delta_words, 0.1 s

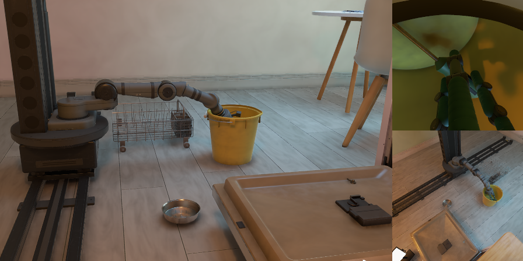R 233 728 2056, 51 83 23, -54 11 83, 42. Base. Camera 808, 0 31 95, 100 -1 0

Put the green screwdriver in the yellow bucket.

R up 2 away 1 tipaway 0 close 9 B500500500
